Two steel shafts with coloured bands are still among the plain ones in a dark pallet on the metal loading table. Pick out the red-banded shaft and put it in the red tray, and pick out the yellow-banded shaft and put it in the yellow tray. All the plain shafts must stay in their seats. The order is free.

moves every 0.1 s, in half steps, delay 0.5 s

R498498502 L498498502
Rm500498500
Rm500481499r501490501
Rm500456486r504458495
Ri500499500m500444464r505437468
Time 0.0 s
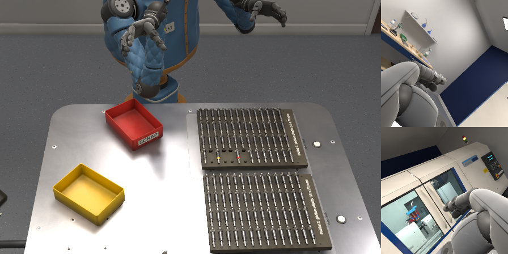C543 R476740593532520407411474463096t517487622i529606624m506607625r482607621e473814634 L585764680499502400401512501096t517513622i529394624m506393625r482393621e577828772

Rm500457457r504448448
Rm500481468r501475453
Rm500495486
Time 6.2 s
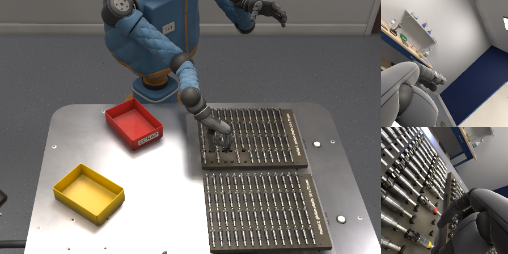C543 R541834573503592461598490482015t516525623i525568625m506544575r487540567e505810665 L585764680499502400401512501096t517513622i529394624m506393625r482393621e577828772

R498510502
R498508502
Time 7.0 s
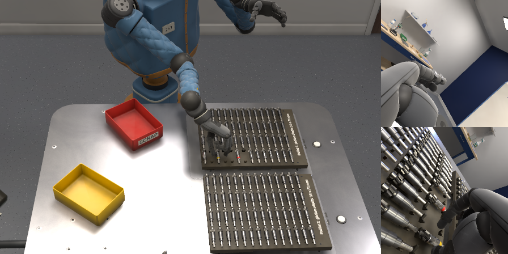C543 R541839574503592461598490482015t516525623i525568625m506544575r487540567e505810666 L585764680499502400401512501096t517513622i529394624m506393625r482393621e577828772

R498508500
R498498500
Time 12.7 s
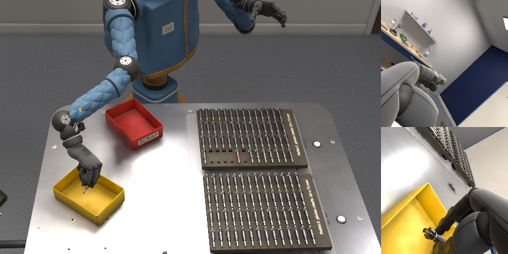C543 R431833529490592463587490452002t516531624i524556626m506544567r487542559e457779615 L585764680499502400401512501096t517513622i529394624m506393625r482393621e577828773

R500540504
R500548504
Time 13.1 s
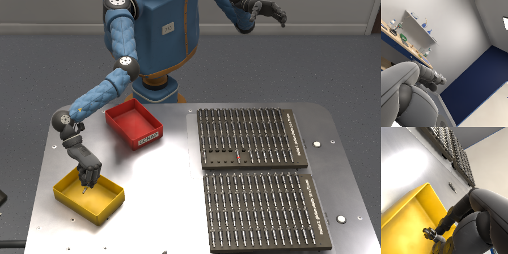C543 R431833529490592462587490452003t516530624i524555626m506544568r487541560e457780615 L585764680499502400401513501096t517513622i529394624m506393625r482393621e577828772

R500526504
R502518504
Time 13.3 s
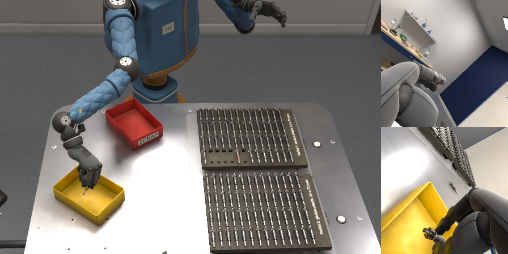C543 R431836529490592462587490452003t516530624i524555626m506544568r487541560e456782615 L585764680499502400401513501096t517513622i529394624m506393625r482393621e577828772

R500510504
R500502504
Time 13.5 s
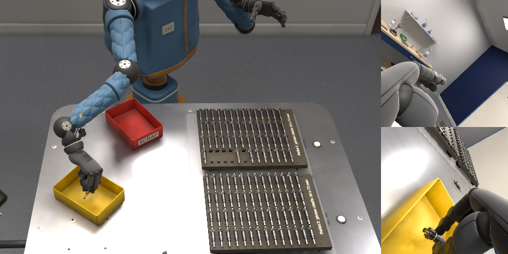C543 R431842529490592462587490452003t516530624i524555626m506544568r487541560e455784616 L585764680499502400401513501096t517513622i529394624m506393625r482393621e577828772

hold
hold
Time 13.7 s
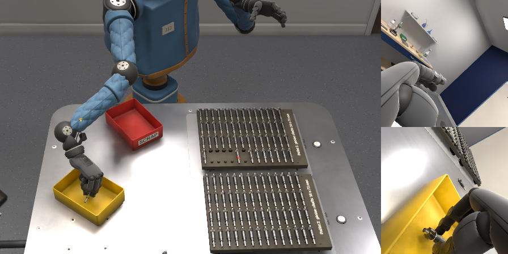C543 R431846529490592462587490451003t516530624i524555626m506544568r487541560e455784616 L585764680499502400401513501096t517513622i529394624m506393625r482393621e578828772

hold
hold
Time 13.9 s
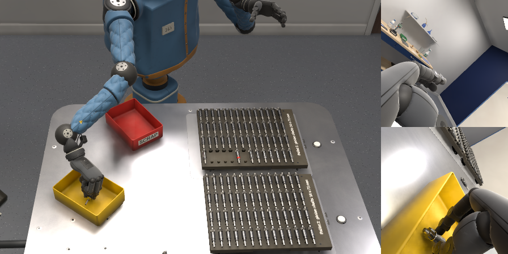C543 R431848529490592462587490452003t516530624i524555626m506544568r487541560e454785616 L585764680499502400401513501096t517513622i529394624m506393625r482393621e578828772

R500494504
R501492506
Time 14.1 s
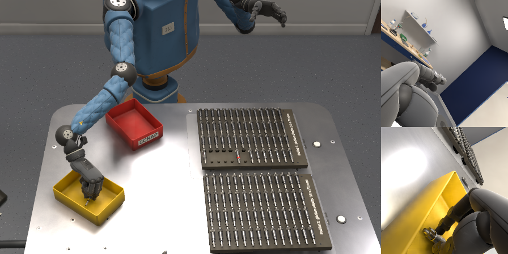C543 R431849529490592462587490452003t516530624i524555626m506544568r487541560e454786616 L585764680499502400401513501096t517513622i529394624m506393625r482393621e578828772

hold
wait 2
Rt500503499i500497499
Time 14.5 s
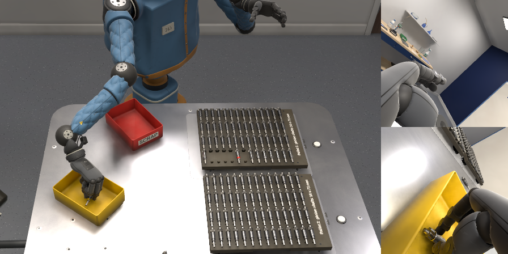C543 R431849529490592462587490452003t516530624i524555626m506544568r487541560e454786616 L585764680499502400401513501096t517513622i529394624m506393625r482393621e578828772

Rt500499500i500499500
R498494504i500501500
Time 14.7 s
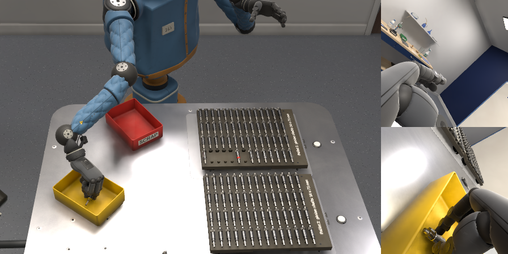C543 R432849529490592462587490452003t516530624i524555626m506544568r487541560e455786616 L585764680499502400401513501096t517513622i529394624m506393625r482393621e578828772

Rt500499500i500502500
Rt500498500i500503500
Rt500495500i501509500m500500503r500500502
R500496502t500492499i501512499m500500505r500499504
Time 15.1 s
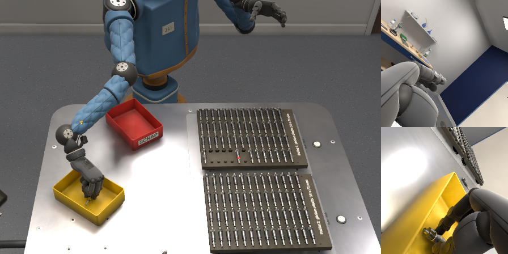C543 R432849529490592462587490452003t516530624i524556626m506544568r487541560e455786616 L585764680499502400401513501096t517513622i529394624m506393625r482393621e578828772

Rt501495499i501509499m500500505r500499505
Rt501499500m500500504
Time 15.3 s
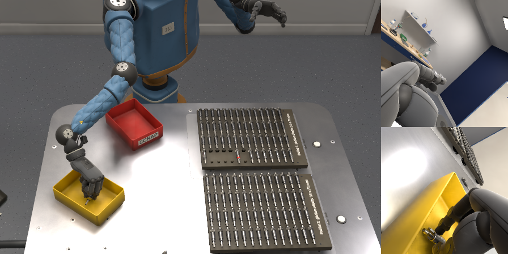C543 R431849529490592462587490452005t516529624i524556626m506544568r487541560e455785616 L585764680499502400401513501096t517513622i529394624m506393625r482393621e578828772

Rr500500502
Rt500502500r500500501
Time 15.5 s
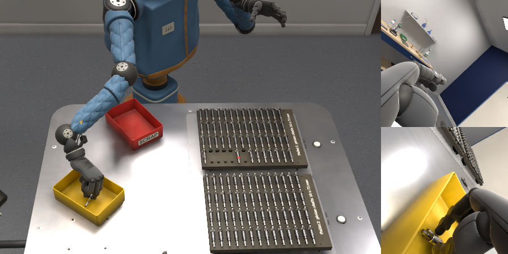C543 R431848529490592462587490452006t516528624i524558626m506544568r487541560e455785616 L585764680499502400401513501096t517513622i529394624m506393625r482393621e578828772

R500494504r500500501
R500482504t500501500
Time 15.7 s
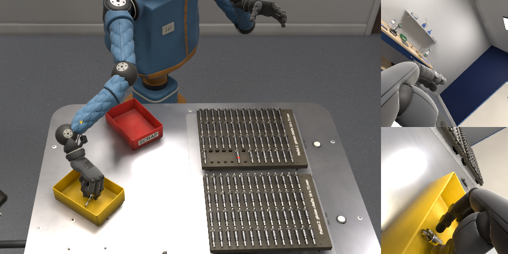C543 R431848529490592462587490452015t516523624i525566625m506544572r487540563e454785616 L585764680499502400401513501096t517513622i529394624m506393625r482393621e578828772

R500460502
R504436504
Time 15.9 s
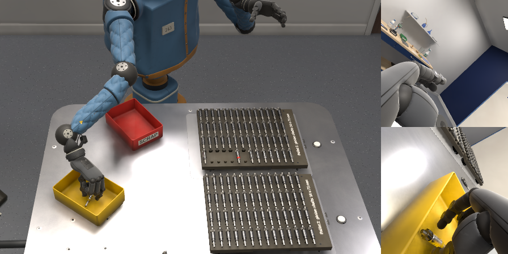C543 R431848529490592462587490452016t517523624i525568625m506544574r487540566e454785616 L585764680499502400401513501096t517513622i529394624m506393625r482393621e578828772

R511416507
R529412515
R556426525500498498500
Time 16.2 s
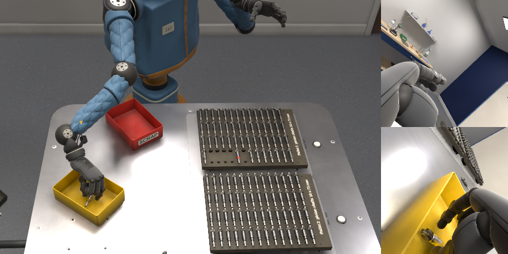C543 R431848529490592462587490452015t517524623i525568625m506544575r487540566e454785616 L585764680499502400401513501096t517513622i529394624m506393625r482393621e578828772

R579448533500498496500
R590468536502498496500
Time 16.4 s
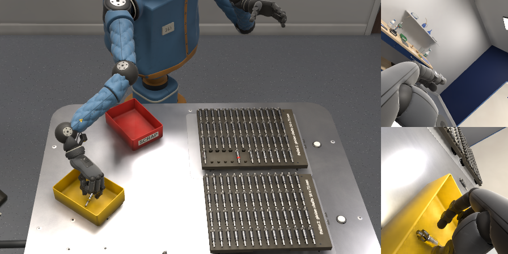C543 R431845529490592462587490452015t517524624i525568625m506544575r487540566e455783615 L585764680499502400401513501096t517513622i529394624m506393625r482393621e578828772

R594480538503496494500
R594490538503494494500e565496534
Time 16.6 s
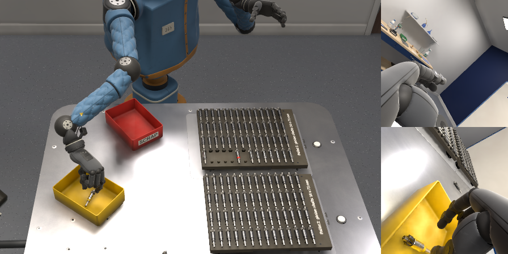C543 R432836529490592462587489452015t517525624i525568625m506544575r487540566e458778615 L585764680499502400401513501096t517513622i529394624m506393625r482393621e578828772

R594494538501492494500
R594498538502490496500
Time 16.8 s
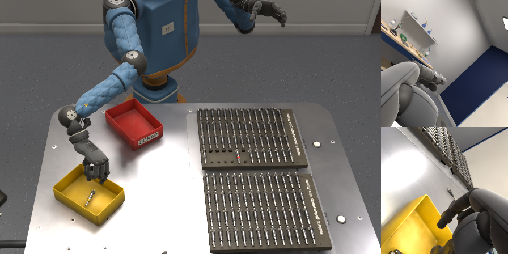C543 R438828532491592461587489452015t517525624i525568625m506544575r487540566e465773617 L585764680499502400401513501096t517513622i529394624m506393625r482393621e578828772

R594496540502490496500
R596496540502490498500
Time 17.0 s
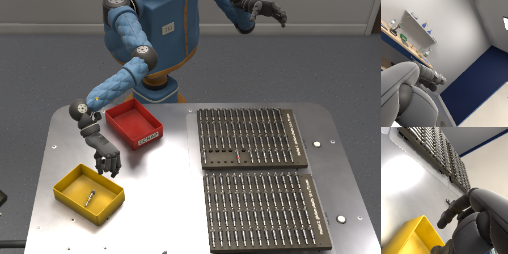C543 R448825536492592462587488453015t517525624i525568625m506544575r487540566e474770620 L585764680499502400401512501096t517513622i529394624m506393625r482393621e578828772

R596496538502490500500e550486546
R594498538500492500500e542462544
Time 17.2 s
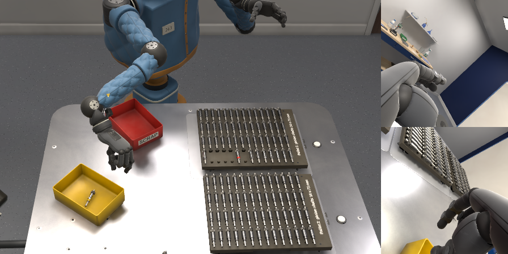C543 R461824540496593463588486455015t517525624i525568625m506544575r487540566e485769626 L585764680499502400401513501096t517513622i529394624m506393625r482393621e577828772

R594498540500492500500e534444543
R594496540498490502500e526440540
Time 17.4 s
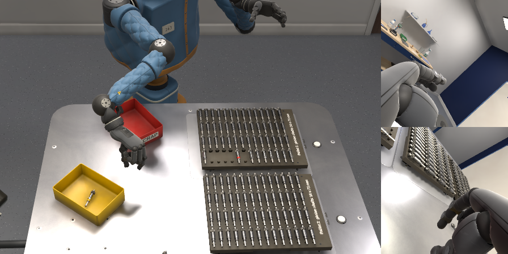C543 R469824543498593463589484457015t517525624i525568625m506544575r487540566e488768629 L585764680499502400401513501096t517513622i529394624m506393625r482393621e577828772

R596496540498490504500e519442538 Le500502500
R596494538498490504500e513446535
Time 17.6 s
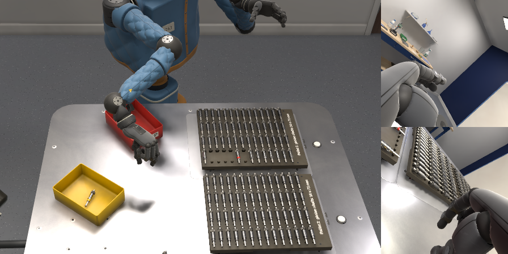C543 R482824548501593463591484462015t517525624i525568625m506544575r487540566e497767636 L585764680499502400401512501096t517513622i529394624m506393625r482393621e577828772

R594496538498490502500e507450530
R594496538496492502500e502454524
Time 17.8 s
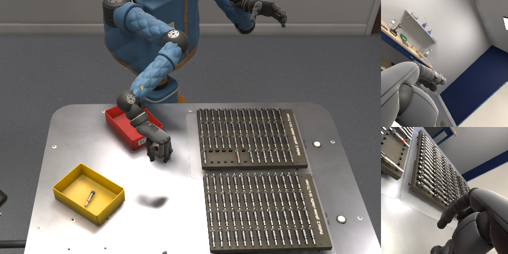C543 R493824552502593463592484464015t517525624i525568625m506544575r487540566e501760641 L585764680499502400401512501096t517513622i529394624m506393625r482393621e577828772

R596496540496492502500e500460522
R596500540498492504500e498468518
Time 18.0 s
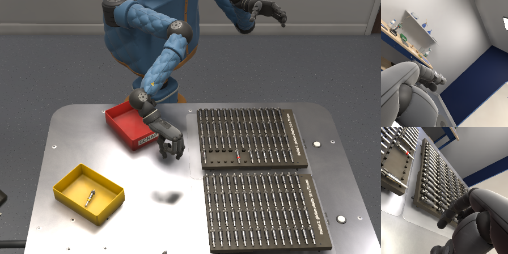C543 R501824555502593463593484467015t517525624i525568625m506544575r487540566e502757643 L585764680499502400401512501096t517513622i529394624m506393625r482393621e577828772

R594502538496492504500e495474510
R594504536496492502500e496488500
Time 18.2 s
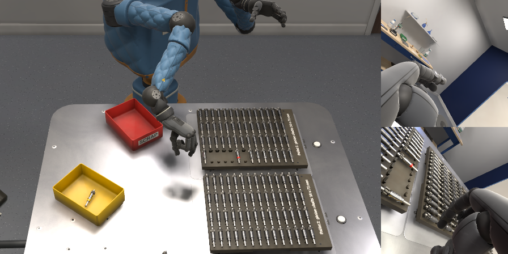C543 R514824560502593462595486471015t517525624i525568625m506544575r487540566e504748649 L585764680499502400401512501096t517513622i529394624m506393625r482393621e577828772

R591516532496492502500e510516505
R587526524e523542508
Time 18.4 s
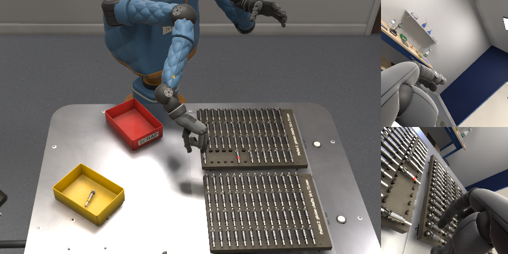C543 R522824563503592461595486474015t517525624i525568625m506544575r487540566e505745651 L585764680499502400401513501096t517513622i529394624m506393625r482393621e577828772

R568538518498496500500e524556502
R541542504e511550491
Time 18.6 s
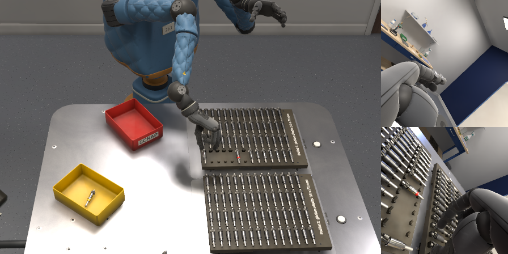C543 R533824567502592461596488477015t517525624i525568625m506544575r487540566e504741653 L585764680499502400401512501096t517513622i529394624m506393625r482393621e577828772

R516532497e505540486
R502514498e501522490
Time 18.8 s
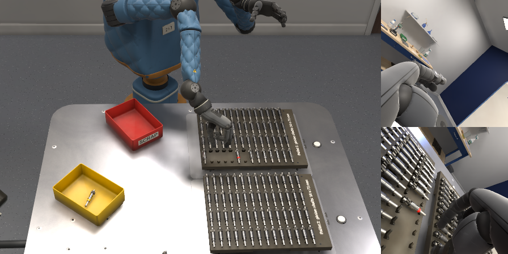C543 R543825571502591459597489480015t517525624i525568625m506544575r487540566e504739654 L585764680499502400401512501096t517513622i529394624m506393625r482393621e577828772

hold
R496496502500500500500
